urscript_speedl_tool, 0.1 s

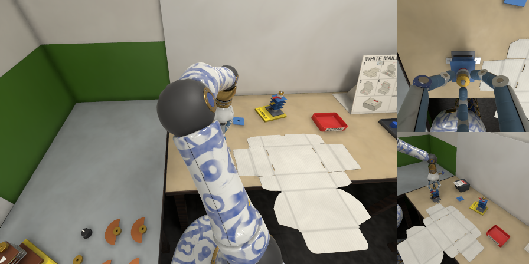R 87 564 524, 0 100 0, 89 0 -45, 34, tips 0 -25 146, 22 12 147, -21 13 146. Base. Head -15 47. Camera 690, 0 73 68, 100 0 0

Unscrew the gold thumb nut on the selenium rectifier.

speedl(in_tool([0.006, 0.002, -0.001, 0.04, 0.00, 2.11]), a=5)
rq_move(201)
set_thumb([0.000, 0.028, 0.000])
set_index([-0.041, -0.010, -0.009])
set_middle([0.000, 0.000, 0.000])
set_base([0.000, 0.000, 0.00])
set_head([0.00, 0.00])
